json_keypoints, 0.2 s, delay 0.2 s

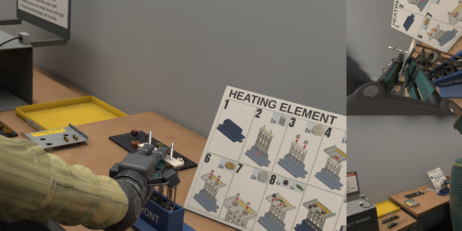R 708 -324 165, 70 71 -2, -2 -1 -100, 14. Camera 169 -1254 646, 49 80 -34, 86 -50 9
{"arm": {"points": [623.4, -409.1, 167.5, 707.9, -323.5, 182.3, 707.2, -323.7, 148.4]}}

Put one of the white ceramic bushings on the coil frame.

{"arm": {"points": [609.4, -423.1, 168.9, 693.9, -337.4, 183.7, 693.2, -337.6, 149.7]}}
